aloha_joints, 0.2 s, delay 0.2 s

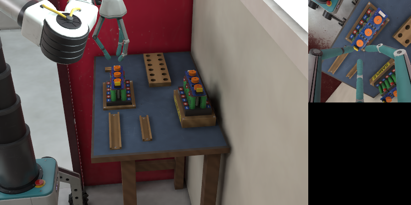R joints 61 38 -73 129 71 -103 81, 431 -78 188, 0 0 -100, 100 9 0, 32, tips 0 -22 199, 19 11 199, -19 12 199. Torso joints 453. Camera 410 -1320 804, 10 83 -55, 99 -12 -1
[1.071, 0.666, -1.281, 2.258, 1.242, -1.790, 1.412, 0.18, 0.000, -0.022, 0.199, 0.019, 0.011, 0.199, -0.019, 0.012, 0.199, 0.453]

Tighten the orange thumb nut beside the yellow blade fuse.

done
